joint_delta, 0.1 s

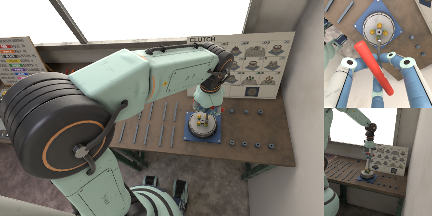R joints 35 5 111 7 56 34, 327 -229 222, 0 0 -100, 31 -95 0, 5, tips 0 -9 146, 10 6 146, -9 4 146. Torso joints 236. Base. Camera 21 -212 810, 45 23 -87, 15 -97 -18

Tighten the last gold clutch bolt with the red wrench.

R501501499500501224495t501508495i486492491m513496493 B500500500
